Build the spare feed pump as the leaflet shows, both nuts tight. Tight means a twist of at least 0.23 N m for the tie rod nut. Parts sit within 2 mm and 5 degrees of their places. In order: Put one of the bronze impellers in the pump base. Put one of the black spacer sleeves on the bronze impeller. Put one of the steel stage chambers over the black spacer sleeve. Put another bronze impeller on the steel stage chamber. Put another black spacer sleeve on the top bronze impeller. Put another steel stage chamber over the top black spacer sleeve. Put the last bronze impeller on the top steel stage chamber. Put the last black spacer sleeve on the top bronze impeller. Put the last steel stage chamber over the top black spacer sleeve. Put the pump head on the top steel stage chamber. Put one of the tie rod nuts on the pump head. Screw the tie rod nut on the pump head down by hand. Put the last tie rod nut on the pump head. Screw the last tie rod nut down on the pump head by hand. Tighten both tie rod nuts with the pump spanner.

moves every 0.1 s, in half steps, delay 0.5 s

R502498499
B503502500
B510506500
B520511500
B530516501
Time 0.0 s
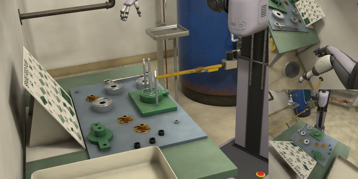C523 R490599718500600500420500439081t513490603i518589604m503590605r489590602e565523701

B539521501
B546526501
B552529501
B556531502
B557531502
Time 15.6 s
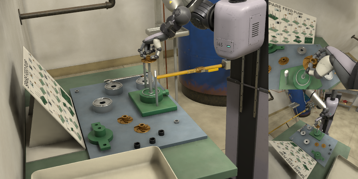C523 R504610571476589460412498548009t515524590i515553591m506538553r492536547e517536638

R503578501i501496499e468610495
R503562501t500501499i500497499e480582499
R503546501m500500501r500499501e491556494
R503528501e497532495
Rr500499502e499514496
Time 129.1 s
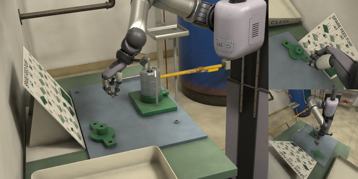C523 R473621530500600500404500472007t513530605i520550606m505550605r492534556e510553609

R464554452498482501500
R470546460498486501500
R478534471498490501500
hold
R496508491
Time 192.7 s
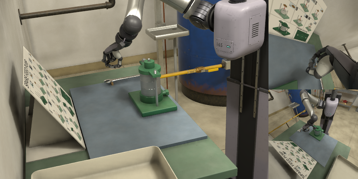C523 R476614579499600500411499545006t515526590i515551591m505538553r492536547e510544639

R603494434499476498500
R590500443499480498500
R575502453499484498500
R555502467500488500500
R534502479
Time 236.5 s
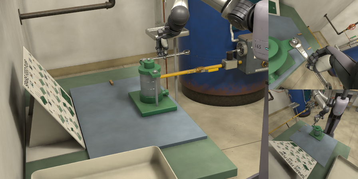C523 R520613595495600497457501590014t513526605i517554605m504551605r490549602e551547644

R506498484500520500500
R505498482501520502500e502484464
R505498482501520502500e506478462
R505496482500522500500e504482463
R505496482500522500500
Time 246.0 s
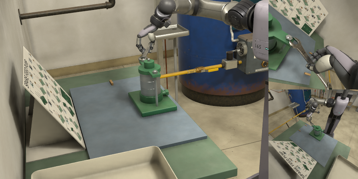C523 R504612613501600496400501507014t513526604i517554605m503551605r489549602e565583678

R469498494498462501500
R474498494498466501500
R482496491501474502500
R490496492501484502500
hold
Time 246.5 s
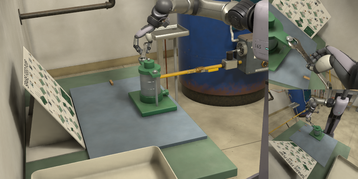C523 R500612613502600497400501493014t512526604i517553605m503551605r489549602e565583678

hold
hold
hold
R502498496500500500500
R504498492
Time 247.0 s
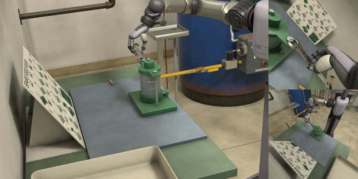C523 R496612612502600497404501474014t512526604i517553605m503551605r489549602e564582677

R506498488
R509498484
R509498484
R510498486
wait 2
R502498496
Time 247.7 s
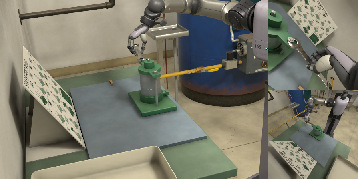C523 R496612610502600496404501473014t512526604i517553605m503551605r489549602e564581677

hold
hold
hold
R502498499500502500500
R504496499500504500500
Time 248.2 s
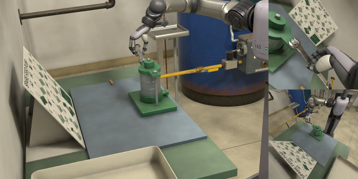C523 R497612609502600496404501473014t513526604i517553605m503551605r489549602e564580677

R507496500500508500500
R509496499500510500500
R509498499500510500500
R509498499500510500500
R509498499500510500500
R509498499500510500500
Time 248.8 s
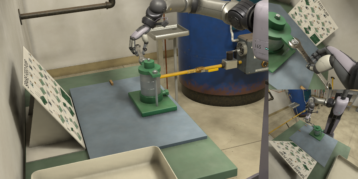C523 R497612609502600496403501475014t513526604i517553605m503551605r489549602e564580677

R509498499500510500500
R509498499500510500500
R509496499500510500500
R509496499500510500500
R509496499502510499500
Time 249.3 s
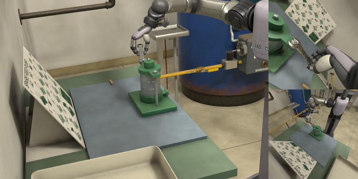C523 R499612609501600496402501482014t513526604i517553605m503551605r489549602e564580677

R511498498502510499500
R511498498500512500500
R513498498500516500500
R516498499500518500500
R518498498500520500500
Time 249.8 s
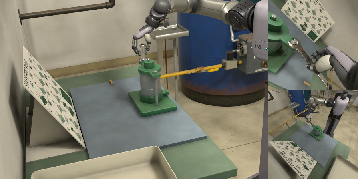C523 R500612609501600496401501489014t513526604i517553605m503551605r489549602e564580677

R518498498500522500500
R517498496500522500500
R517498496500522500500
R518498495500522500500e493488493
R518498495500522500500e492490491
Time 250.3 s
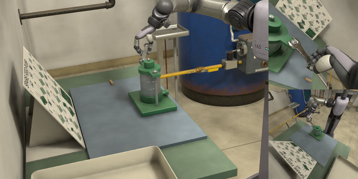C523 R503612609501600496400501499014t513526604i517553605m503551605r489549602e563579676

R518498495502522499500
R517496493502522499500
R517496493500522500500
R517496493501520502500
R516498491500520500500
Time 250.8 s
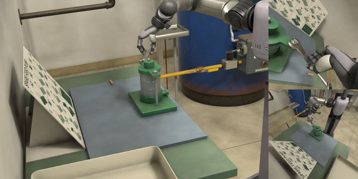C523 R506612608500600496401501515014t513526604i517553605m503551605r489549602e562576675

R516498491500522500500
R516498491500522500500
R516498491500522500500
R516498491500522500500
R516496489500522500500
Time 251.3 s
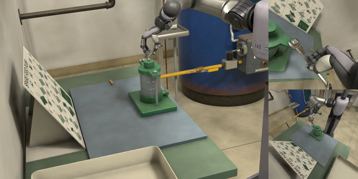C523 R509612607500600496405501530014t513526604i517553605m503551605r489549602e560572673

R516496489500522500500
R516496489502522499500
R515498490502522499500
R514498488500522500500
R514498488500520500500
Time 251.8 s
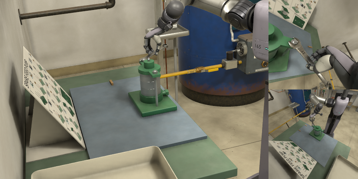C523 R511612606499600496410501544014t513526604i517553605m503551605r489549602e558567669

R514496488500520500500
R515498487500522500500
R514498485500522500500
R514498485500522500500
R513496487500522500500t499511497m501495498
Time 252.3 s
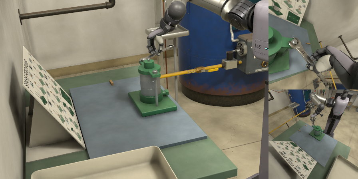C523 R514612604499600496418501558014t513526604i517553605m503551605r489549603e556562665

R513496487500522500500
R513496487500522500500
R511498485500522500500
R513498484500520500500
R513498484500520500500e495474467
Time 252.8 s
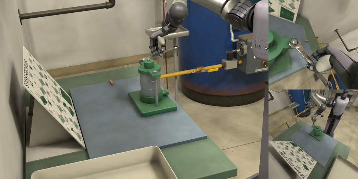C523 R516612602498600496428501569014t512526604i517554605m503551605r489550603e554558660

R512496482500522500500e495472467
R510496483500522500500e498470465
R510496483500522500500e500470464
R510498483500522500500e501470466
R510496483500522500500
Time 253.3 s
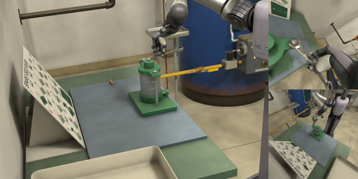C523 R518612600498600497438501578014t512527604i517554605m504552605r489550603e552554654

R509498482500522500500
R509498482500522500500
R509498482500520500500e501480466
R503498498500500500500t501510497i500494498m500494497r501497499e501500502
hold
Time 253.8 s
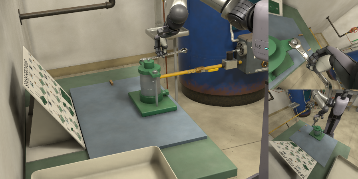C523 R519612597497600497452501588014t512527604i517554605m504552605r489550603e551548647

hold
hold
hold
hold
hold
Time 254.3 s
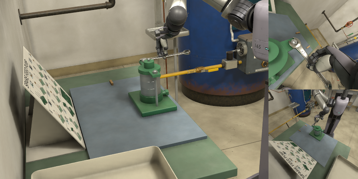C523 R520612595497600497457501590014t513527604i518554605m503552605r489550603e551547644

R504496495500506500500
R505496489500512500500e499488481
Re501488480
R504498492
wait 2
R503496498500496500500
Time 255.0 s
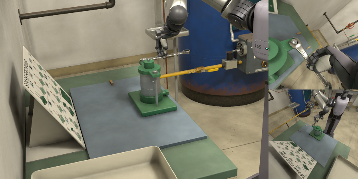C523 R520612595497600497458501591014t513526604i518553605m503551604r489549603e551547644

R501496502500492500500
R501498504500488500500
R500498507500486500500
hold
hold
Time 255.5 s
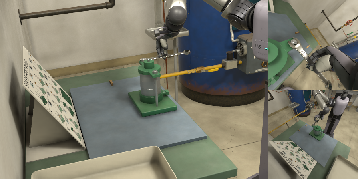C523 R520612595497600498460501592014t513527604i518554605m503552605r489550603e551546642

hold
hold
hold
R506498501
R508498504
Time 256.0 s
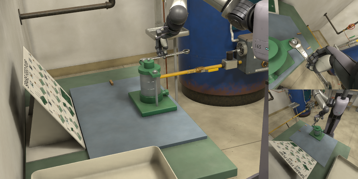C523 R520612596498600497454501589014t513526604i518554605m503551604r490549603e552546645

R512498506
R515498507
R516498509
R516498509
R516496509
R515496507
R513498505i500495499m500496498r500499500
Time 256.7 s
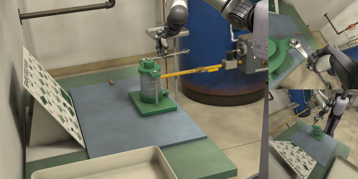C523 R521612597498600497454501589014t513526604i518553605m503551604r490549603e552547646

hold
R506498501
hold
hold
R502482499501498502500
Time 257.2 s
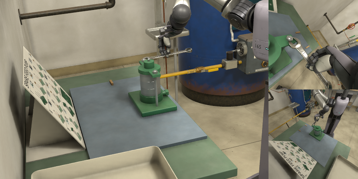C523 R523612599497600497454501589014t513526604i518553605m503551604r490549602e553547649

R504464495501496502500
R508440480501492502500
R514428461498490501500
R523440431498488501500
R531462404501488502500
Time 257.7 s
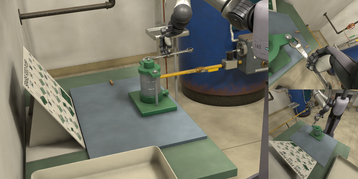C523 R524611599497600498453501588014t513526604i518554605m503551604r489549603e554547649

R535488389501488502500
R536506383501488502500
R531528401500490500500
R527544423498490501500
R518550451498492501500
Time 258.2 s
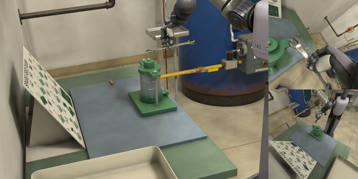C523 R527601588496600497447500585014t513526604i518554605m503551604r489549603e555541643

R511548473
R506534488500496500500
hold
hold
hold
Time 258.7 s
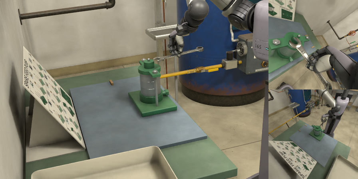C523 R532606572496600498442500581014t513526604i518554605m503551604r489549603e553538624

hold
R502498499
hold
hold
R500504490499504498500
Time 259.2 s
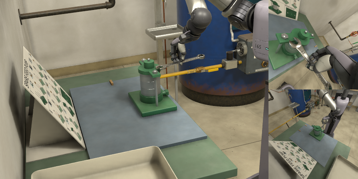C523 R533611571496600497441500580014t513526604i518554605m503551604r489549603e552539622

R501508480499510498500
R497508475
R497504478
R495500486
hold
R496498501
R493498505500496500500
R490498510500486500500t499511496m500497499r500498499
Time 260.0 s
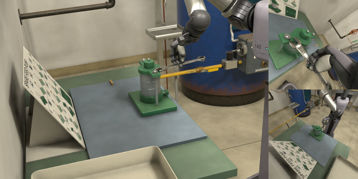C523 R532612568497600497444500583014t513526604i518554605m503551604r489549603e551540618

R487498516500474500500
R483496521500464500500
R481496525500460500500
R481498522500462500500
R481498518500466500500
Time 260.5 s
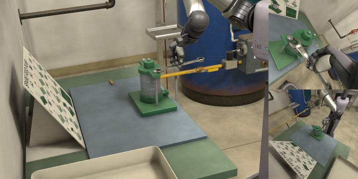C523 R530613568497600497441501581014t513526604i518554605m503551604r489549603e551540619

R485498510500474500500
hold
hold
R500498500
hold
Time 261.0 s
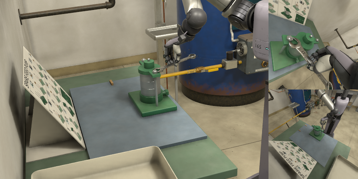C523 R527612572498600496424501565014t512526604i518554605m503552605r489549603e551541628

hold
hold
R502498496
R499498491
R498498487500498500500
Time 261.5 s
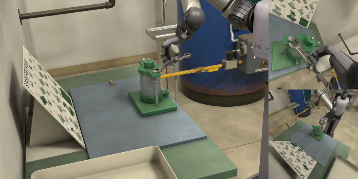C523 R525612573498600496420501560014t512526604i518554605m503552605r489549603e551541631

R497498485
R496498483
R495498486
R497498488
R500498493
hold
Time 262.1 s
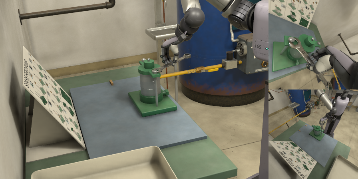C523 R525612571498600496419501559014t512526604i518554605m503552605r489549603e551541630

hold
Rt501511497i499494498m501496499
R503498498500502500500
R505498497500506500500
R507498495500508500500
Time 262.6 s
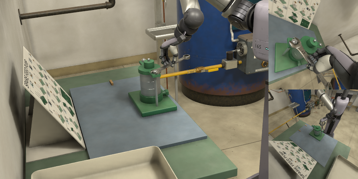C523 R524612570498600496419501559014t512526604i518554605m503552605r489549603e551541628

R508498494500510500500
R507496493501510502500
R507496493501510502500
R507496493500510500500
R507498493500510500500
R507498493500510500500
R507498493500510500500
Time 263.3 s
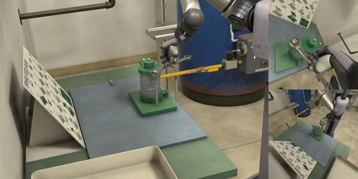C523 R525613569498600496422501563014t513526604i517553605m503551605r489549602e551541626

R507498493500510500500
R507498493500510500500
R507498493500510500500
R507498493500510500500
R508498490500512500500
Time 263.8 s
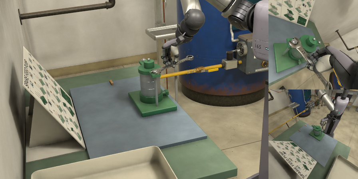C523 R525612568498600496426501568014t513526604i517554605m503551605r489549602e551541623

R511498488500516500500
R511496485500518500500
R511496485500520500500
R510498483501522502500
R510498483500522500500
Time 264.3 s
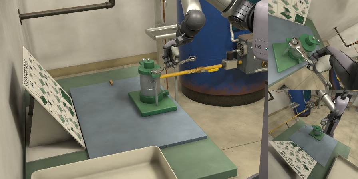C523 R526613567498600496432501573014t513526604i517554605m503552605r489549603e551541621

R510498483500522500500
R509496484500522500500
R509498484500522500500
R508498483500522500500
R508498483500522500500
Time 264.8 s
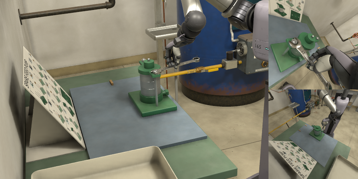C523 R528613565497600497443501582014t513526604i517554605m503552605r489549602e551541615

R508498483500520500500
R508498483500520500500
R508498483500522500500
R505498482501522502500
R505498482501522502500
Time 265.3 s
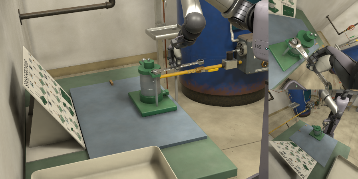C523 R529612562497600497456501590014t513526604i517554605m503552605r489549603e551542610

R505498482500522500500t500511497m500495498
R505498482500522500500e511496473
R505498482500522500500
R505498482500520500500
R504496481498520501500
